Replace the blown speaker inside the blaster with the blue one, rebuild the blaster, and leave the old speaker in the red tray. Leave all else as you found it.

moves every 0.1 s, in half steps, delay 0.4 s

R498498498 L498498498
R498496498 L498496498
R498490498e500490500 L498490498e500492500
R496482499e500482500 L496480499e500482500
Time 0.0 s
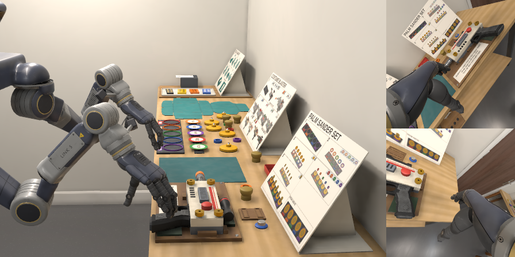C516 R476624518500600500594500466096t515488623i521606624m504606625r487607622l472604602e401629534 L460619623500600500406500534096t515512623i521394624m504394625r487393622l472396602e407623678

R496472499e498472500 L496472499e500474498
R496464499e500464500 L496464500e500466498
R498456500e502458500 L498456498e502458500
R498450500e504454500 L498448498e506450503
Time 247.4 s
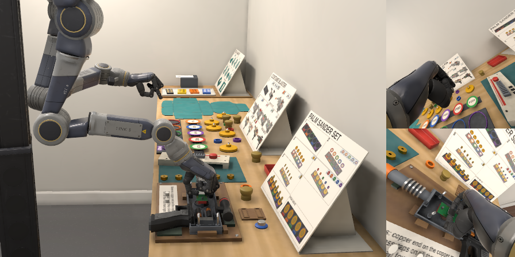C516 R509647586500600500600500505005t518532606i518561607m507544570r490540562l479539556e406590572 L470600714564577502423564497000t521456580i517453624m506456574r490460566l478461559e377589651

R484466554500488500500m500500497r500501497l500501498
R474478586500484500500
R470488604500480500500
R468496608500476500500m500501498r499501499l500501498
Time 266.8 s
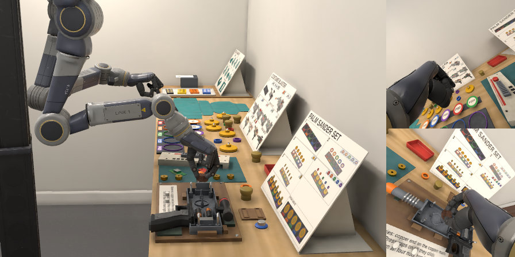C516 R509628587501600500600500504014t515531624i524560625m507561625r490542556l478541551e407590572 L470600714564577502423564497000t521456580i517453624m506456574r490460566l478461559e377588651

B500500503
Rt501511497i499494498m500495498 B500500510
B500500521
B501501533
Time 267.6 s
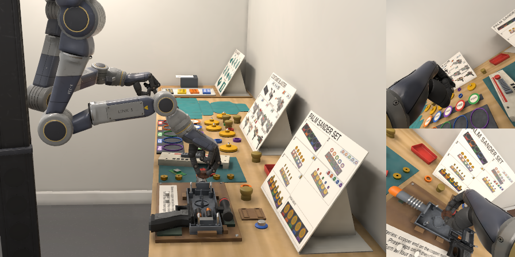C516 R511628596500600500599500512014t515531624i524560625m506561625r489543556l478542551e410590573 L462599720564577507424564491000t521456580i517453624m506456574r490460566l478461559e375588651

B501501572
B501502576
B502502578
B502502577
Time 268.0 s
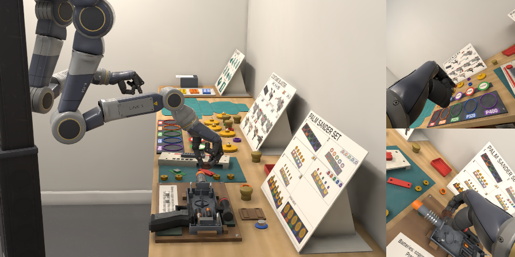C516 R513628617500600500596500528014t515531624i524560625m506561625r489543556l478542551e417590578 L444600731562577517426564479000t521456580i517453624m506456574r490460566l478461559e370588647

B501501574
B501501571
B501501566
B501501558
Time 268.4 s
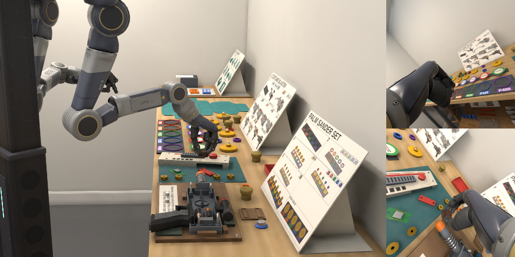C516 R509628645500600500587500550014t515531624i524560625m506561625r489543556l478542551e426590585 L416599740556577531433564462000t521456580i517453624m506456574r490460566l478461559e363588642

B501501550
B501501541
B500501530
B500501518
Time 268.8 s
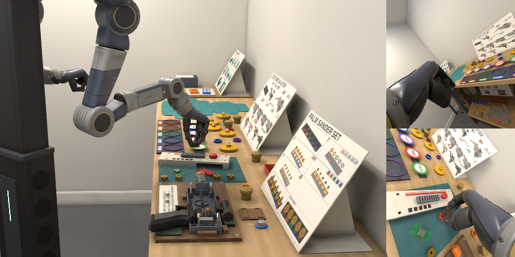C516 R501628669500600500575500566014t515531624i524560625m506561625r489543556l478542551e431590593 L391599743549577542442564450000t521456580i517453624m506456574r490460566l478461559e359588636

B500500507
hold
hold
hold
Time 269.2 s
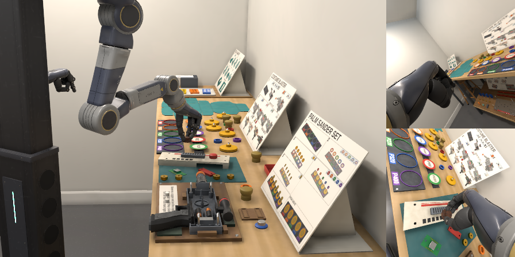C516 R495628680500600500568500573014t515531624i524560625m506561625r489543556l478542551e433590597 L378600743544577547448564444000t521456580i517453624m506456574r490460566l478461559e357588633

hold
hold
R520494491500502500500t500511497
R547490484500506500500
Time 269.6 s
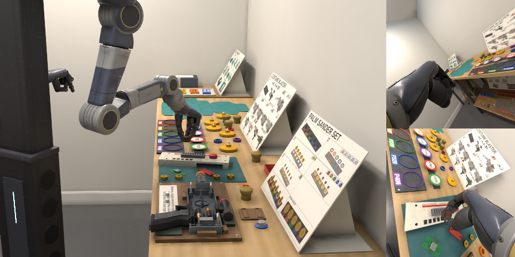C516 R495628679500600500568500573014t515531624i524560625m506561625r489543556l478542551e433590597 L378599742544577547447564444000t521456580i517453624m506456574r490460566l478461559e357588633

R578492476500510500500
R602498468500512500500
R613498465500516500500
R616498465500520500500t501512496i499493498m500494498
R614498464500520500500t501514496i499492498m500493498
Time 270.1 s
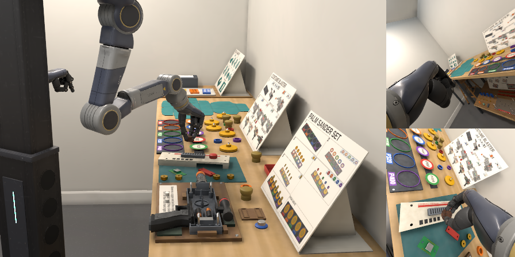C516 R502627677500600500570500571014t515531624i524560625m506561625r489543556l478542551e436592601 L378599743544577547448564444000t521456580i517453624m506456574r490460566l478461559e357588633

R614498464501522499500t501516495m500492497
R613498465501522499500
R613498465499522499500
R613496465499522499500
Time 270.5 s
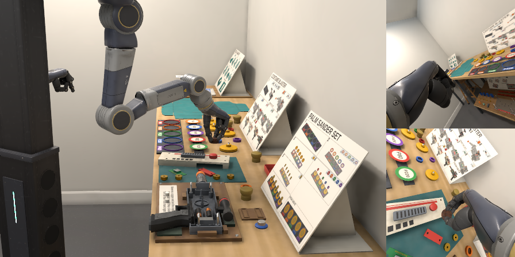C516 R530627669500600500580501560014t515532624i524559625m506561625r489543556l478542551e448593611 L378600743544577547447564444000t521456580i517453624m506456574r490460566l478461559e357588633

R614498464500522497500
R612508464500520497500
R604520468499518499500
R582540474499516499500
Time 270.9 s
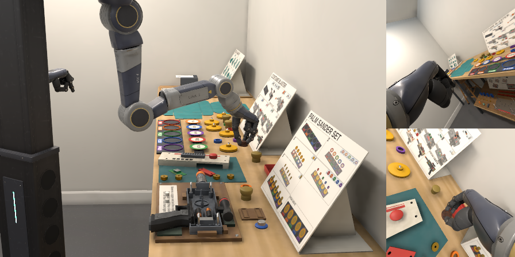C516 R556627662499600500589501546013t514532624i524559625m506561625r489543556l478542551e464591619 L378599742544577547447564444000t521456580i517453624m506456574r490460566l478461559e357588633

R554554483500512497500
R525548491
R507532496500504497500
R497516497
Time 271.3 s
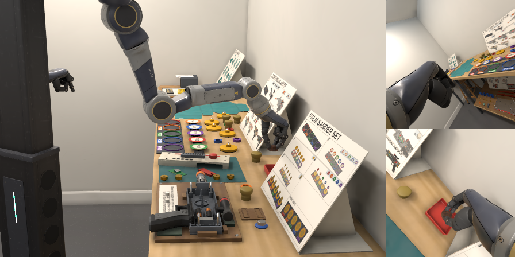C516 R578632655499600500594501533013t514532624i524559625m506561625r489543556l478542551e480585624 L378599742544577547447564444000t521456580i517453624m506456574r490460566l478461559e357588633

R494504500
Rt502515495i498492497
hold
hold
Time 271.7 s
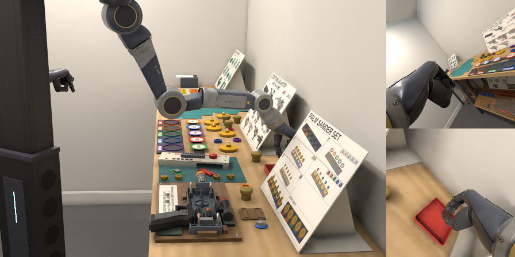C516 R582640654500600500595500530013t514532624i524559625m506561625r489543556l478542551e483584624 L378599742544577547447564444000t521456580i517453624m506456574r490460566l478461559e357588633

Rt502510497i499495498m500494497
hold
Rm500495498
hold
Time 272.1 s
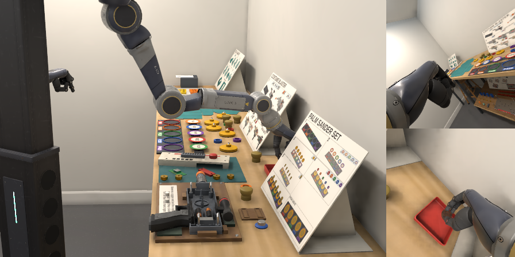C516 R582640654500600500595500530013t514532624i524559625m506561625r489543556l478542551e482584624 L378599742544577547447564444000t521456580i517453624m506456574r490460566l478461559e357588633

hold
hold
hold
hold
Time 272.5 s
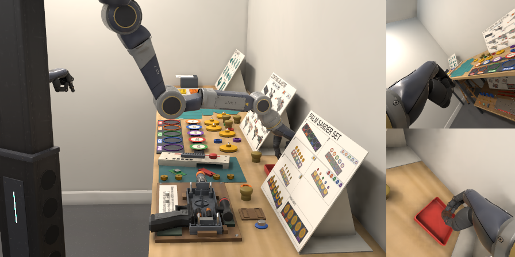C516 R582640654500600500595500530014t515531624i524559625m506560625r489543556l478542551e482584624 L378599742544577547447564444000t521456580i517453624m506456574r490460566l478461559e357588633

hold
R487514501
R477532503
R482542502
R493538501
R497530500
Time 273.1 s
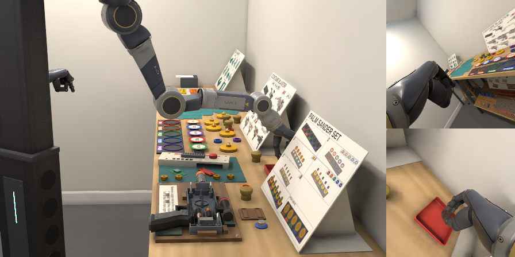C516 R581641654500600500595500530014t515531624i524559625m506561625r489543556l478542551e482585624 L378599742544577547447564444000t521456580i517453624m506456574r490460566l478461559e357588633

R499518499
R499508499
R499500499t501508498i499496499m500496499
Rt500503500i500499500m500499500
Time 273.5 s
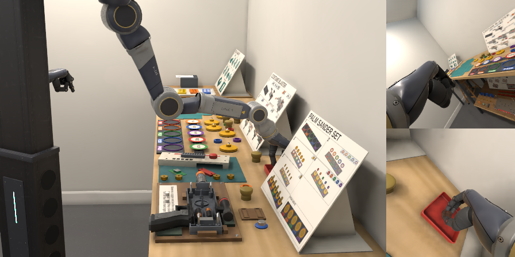C516 R579651655500600500595500530014t515531624i524559625m506561625r489543556l478542551e481585624 L378599742544577547447564444000t521456580i517453624m506456574r490460566l478461559e357588633

Rt500499500i500501500m500501500
Rt500498500i500502500m500502500
Rt500497500i500503500m500504500
Rt500496500i500504500m500505500
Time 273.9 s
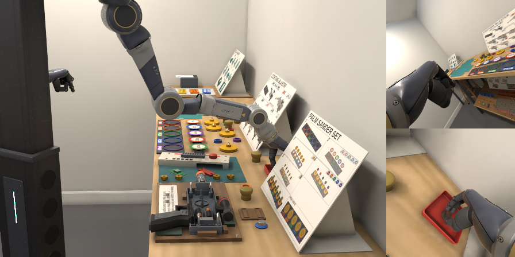C516 R579651655500600500595500530015t515530624i524560625m506561625r489543556l478542551e481585624 L378599742544577547447564444000t521456580i517453624m506456574r490460566l478461559e357588633

Rt500494500i500508500m500507500r500500503l501498502
Rt500496500i500507500r500499504l501497503
Rm500504500r500498507l501498505
Ri500502500r500499504
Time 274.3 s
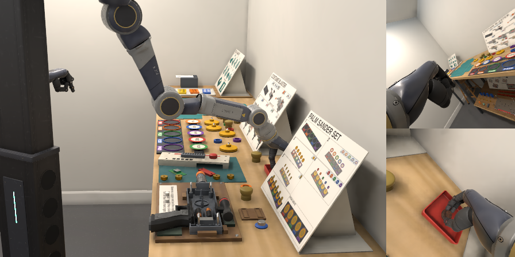C516 R579651655500600500595500530021t515527624i524563625m506565625r489543556l478542551e481585624 L378599742544577547447564444000t521456580i517453624m506456574r490460566l478461559e357588633

Rr500500504l500500502
Rr500500502l500500502
Rr500500502
Rr500500502
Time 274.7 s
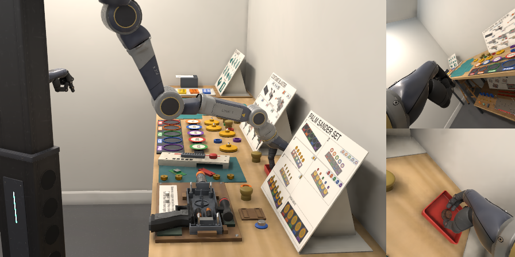C516 R579651655500600500595500530032t515523624i524570625m506570625r490541562l479539556e481585624 L378599742544577547447564444000t521456580i517453624m506456574r490460566l478461559e357588633

Rl501500502
R499496499
R499488499r500499501
R499478499
R496470499501498501500
R492460500
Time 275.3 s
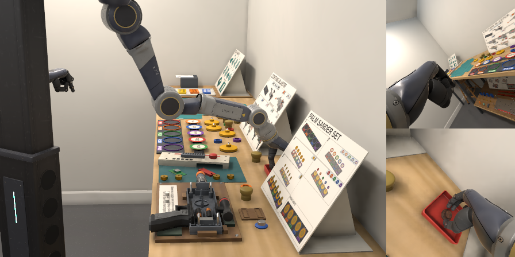C516 R579651655500600500595500530032t515523624i524570625m506570625r490541565l479539559e481585624 L378599742544577547447564444000t521456580i517453624m506456574r490460566l478461559e357588633

R477436503500494500500
R458418512500488500500
R427424520500484500500
R400444527500480500500
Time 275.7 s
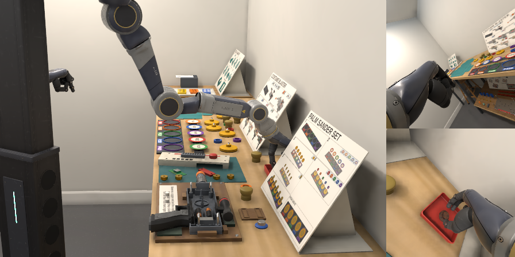C516 R578643655500600500595500531032t515523624i524570625m506571625r490540566l479539559e480585624 L378599742544577547447564444000t521456580i517453624m506456574r490460566l478461559e357588633

R384468532499478501500
R380486533499476501500
R377496533501476501500
R377500533501476501500
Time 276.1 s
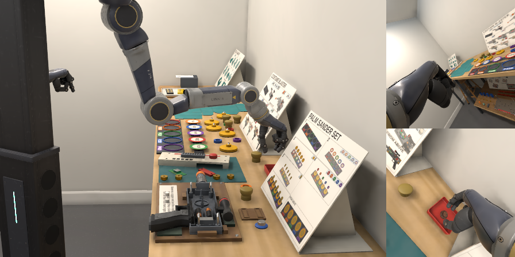C516 R561629660501600500590499543032t515523624i524570625m506571625r490540566l479539559e469590621 L378599742544577547447564444000t521456580i517453624m506456574r490460566l478461559e357588633

R377500533500476503500
R377500533499476501500
R379500532500478500500
R381500532501480501500
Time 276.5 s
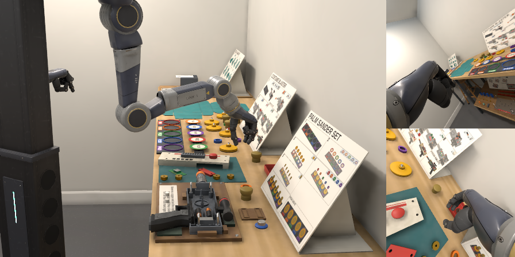C516 R538628666501600500583499556032t515523624i524570625m506571625r490540566l479539559e451593613 L378599742544577547447564444000t521456580i517453624m506456574r490460566l478461559e357588633

R393500529500484503500
R411500525500488503500
R436500516500492500500e477492480
R460500509500496500500
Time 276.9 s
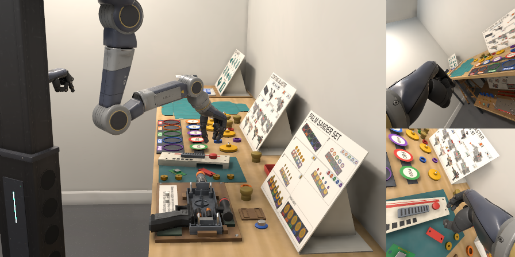C516 R509628674500600500571500570032t515523624i524570625m506571625r490540566l479539559e438592603 L378599743544577547448564444000t521456580i517453624m506456574r490460566l478461559e357588633

R482500504
hold
hold
hold
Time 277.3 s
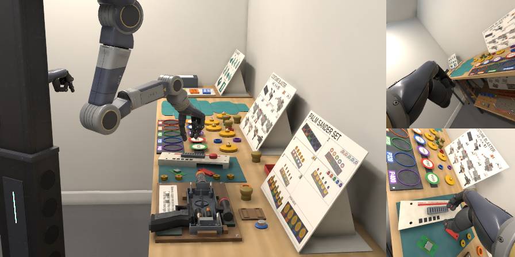C516 R497628678500600500568500574032t515523624i524570625m506571625r490540566l479539559e433590598 L378600743544577547448564444000t521456580i517453624m506456574r490460566l478461559e357588633

hold
hold
R500500497
hold
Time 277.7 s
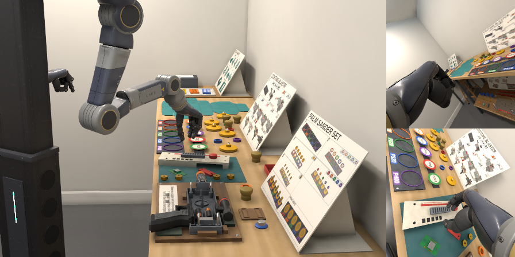C516 R497628678500600500567500574032t515523624i524570625m506571625r490540566l479539559e433590597 L378599743544577547447564444000t521456580i517453624m506456574r490460566l478461559e357588633

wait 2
B500500494
B500500484
B500500472
B500500462
B500500452
B500499443
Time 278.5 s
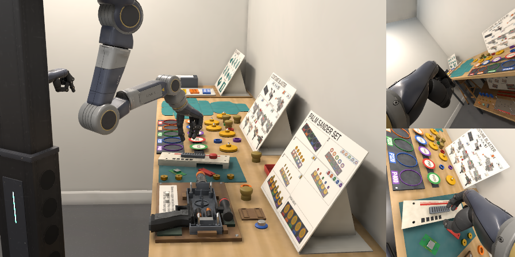C516 R498628676500600500569500572032t515523624i524570625m506571625r490540566l479539559e433590597 L381600743545577546446564445000t521456580i517453624m506456574r490460566l478461559e357588634

B500499436
B500500430
B500500426
R499498497 B500500423
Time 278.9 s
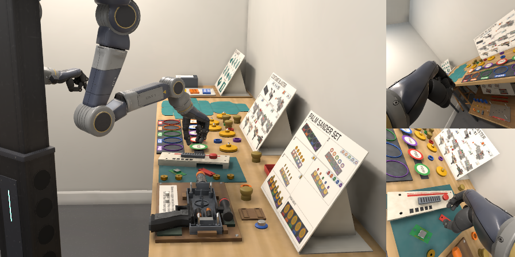C516 R505628660500600500579500562032t515523624i524570625m506571625r490540566l479539559e429590591 L399600743551577539439564453000t521456580i517453624m506456574r490460566l478461559e360588639

B500499423
B500499424
B500500427
B499500431
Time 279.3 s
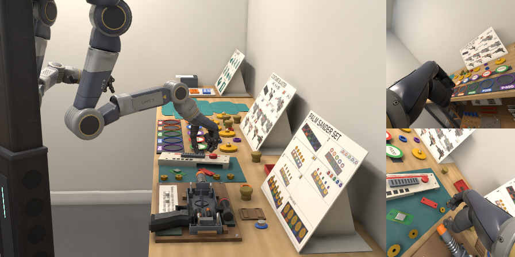C516 R512628634500600500590500543032t515523624i524570625m506571625r490540566l479539559e423590584 L427600739559577526430564468000t521456580i517453624m506456574r490460566l478461559e365588645

B499500437
B500500445
B500500454
B500499464
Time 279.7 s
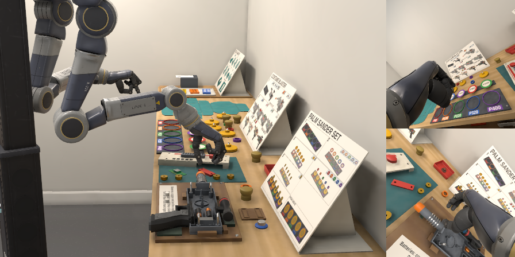C516 R513628607500600500598500522032t515523624i524570625m506571625r490540566l479539559e414590578 L453600728563577513425564485000t521456580i517453624m506456574r490460566l478461559e372588651

B500500474
B500500486
hold
hold
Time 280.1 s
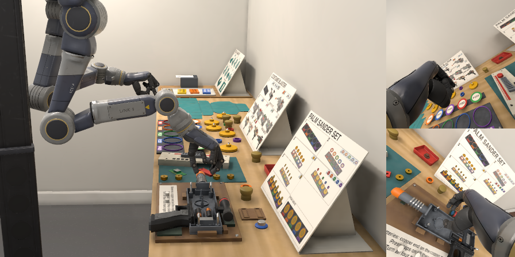C516 R510628590500600500600500507032t515523624i524570625m506571625r490540566l479539559e408590575 L468600718564577503423564496000t521456580i517453624m506456574r490460566l478461559e377588653

hold
hold
hold
R518500486500502500500t500502500i500499500m500499500
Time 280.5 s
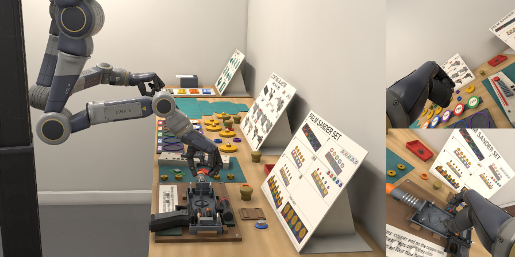C516 R509628587500600500600500505032t515523624i524570625m506571625r490540566l479539559e407590575 L471599716564577502423564497000t521456580i517453624m506456574r490460566l478461559e378588654

R542498470t501507499i499497500m500496499r500500499l500500499
R570498452500506500500t500503500i500499500m500498500r501500500l500501500
R588500440500510500500t500499500r500500501l500500501
R598500434500512498500r500500501l500500501
R598502432500512498500
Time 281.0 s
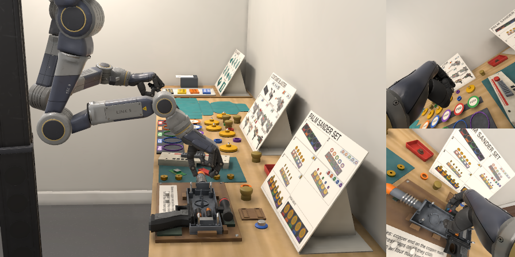C516 R512628585500600500600500504031t515524624i524569625m506570625r490540566l479539559e412592575 L470599716564577502423564497000t521456580i517453624m506456574r490460566l478461559e378588654

R594514434500512498500
R588530438500512498500
R566550454500510498500
R540562470500508498500
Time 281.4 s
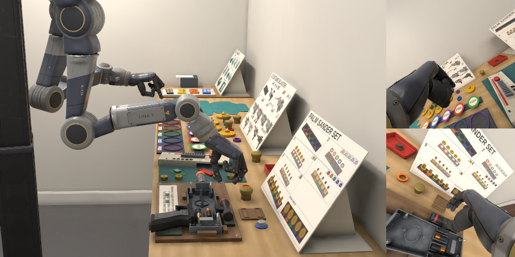C516 R532628572500600500600500497029t515525624i524569625m506568625r490540566l478539560e432593572 L471600716564577502423564497000t521456580i517453624m506456574r490460566l478461559e378588654

R518552486
R504534496498502498500
R498516500
hold
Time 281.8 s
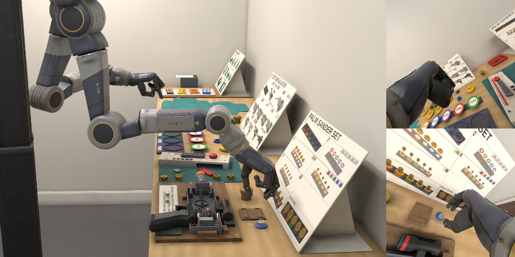C516 R549637560500600501599501489029t515524624i524569625m506568625r490540566l478539560e446591569 L471599716564577502423564497000t521456580i517453624m506456574r490460566l478461559e378588654

hold
hold
R498500500
hold
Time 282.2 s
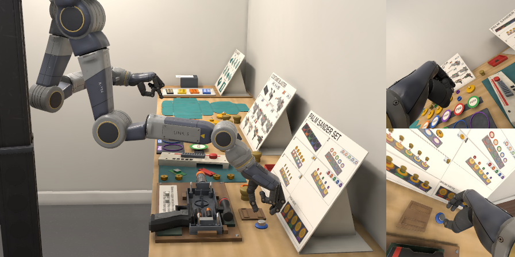C516 R551643559500600500599500487029t515524624i524569625m506568625r490540566l478539560e447591569 L470599716564577502423564497000t521456580i517453624m506456574r490460566l478461559e378588653

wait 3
R496510502
R494522502
R492526502
R492524502
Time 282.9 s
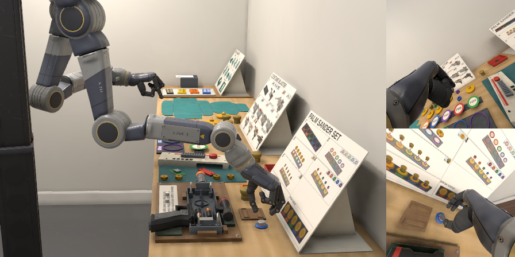C516 R551644559501600500599499487029t515524624i524569625m506568625r490540566l478539560e447591569 L471599716564577502423564497000t521456580i517453624m506456574r490460566l478461559e378588654

R494520502
R496516502
R498512500
R498510500t500504500i500496500m500496500
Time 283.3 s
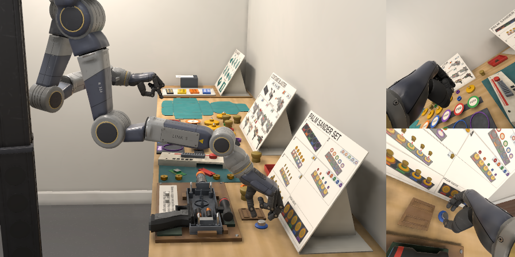C516 R549650559500600500599500487029t515524624i524569625m506568625r490540566l478539560e446591569 L471599716564577502423564497000t521456580i517453624m506456574r490460566l478461559e378588654

Rt500505500m500495500
Ri500495500m500495500
Rt500504500i500495500m500495500
Rt500504500i500495500
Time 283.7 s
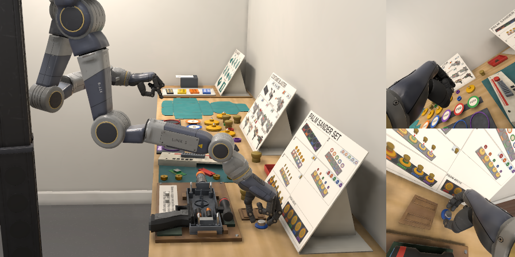C516 R549652559500600500599500487028t515525624i524568625m506568625r490540566l478539560e446591569 L471599716564577502423564497000t521456580i517453624m506456574r490460566l478461559e378588654

hold
R498500500t500503499i499499500m500498499r500500499
Rt501509497i499497498m500495497r500500497l501500498
Rt501515495i499494497m500492496
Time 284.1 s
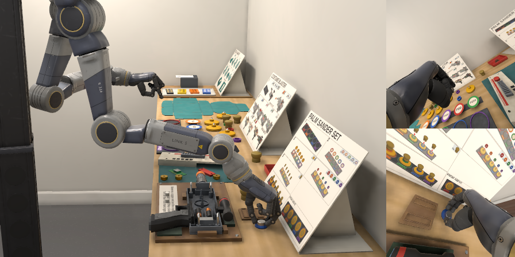C516 R549652559501600500599499487017t515530624i524562625m506562626r490540566l478539560e446591569 L471599716564577502423564497000t521456580i517453624m506456574r490460566l478461559e378588654

Rt501513496i499495498m500493497r500500497l501501497
R498498500t500510497i499496499m500494498r500500497l501500497
R498494500r500500497
R498486500r500500497l500500498
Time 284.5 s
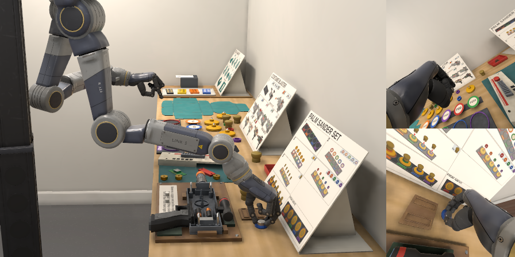C516 R549652559500600500599500487015t515531624i524560625m506561625r490540564l479539558e446591569 L471599716564577502423564497000t521456580i517453624m506456574r490460566l478461559e378588654

R498478500r500500497l500500498
R496468502
R488446506500498500500r500501497l500501498
R474424516500496502500
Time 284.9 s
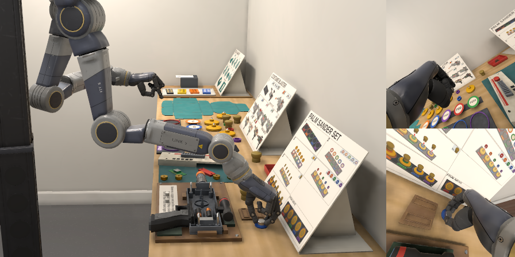C516 R549651559500600500599500487014t515532624i523561625m506561625r490540561l479539555e446591569 L471599716564577502423564497000t521456580i517453624m506456574r490460566l478461559e378588654

R448424534500492502500l500501498
R424438552500490500500t500512496i499494498m499493497r500501499l500501498
R408460562500488500500t500514496m499492497
R400482568500488502500i499493498r499501499l500501499
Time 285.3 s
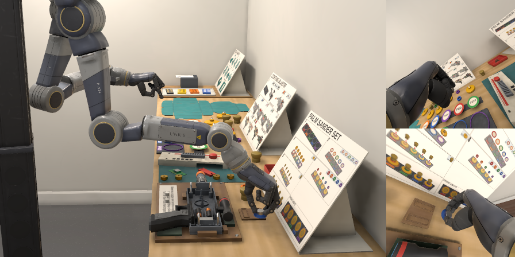C516 R546638562500600500599500489014t515532624i523561625m506561625r490541558l479540553e443592570 L471599716564577502423564497000t521456580i517453624m506456574r490460566l478461559e378588654

R396496570502488502500t501514496r499501499
R400504566502490500500m500491497
R416520556500492500500
R436536542500492502500
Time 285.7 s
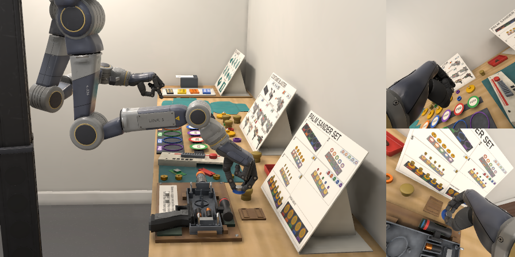C516 R526631576500600500600500498014t515532624i523560625m506561625r490542556l478541551e426593573 L470599716564577502423564497000t521456580i517453624m506456574r490460566l478461559e378588654

R464538524t500512497i499495499m500493497r500501500
R484532510t500509498i500496499m500494498
R496518502
Rt500510497
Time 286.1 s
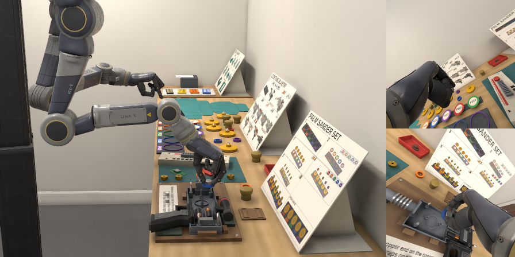C516 R509636587500600500600500504014t515532624i523560625m506561625r490542556l478542551e407590574 L470599716564577502423564497000t521456580i517453624m506456574r490460566l478461559e378588654

Rm500494497
hold
hold
hold
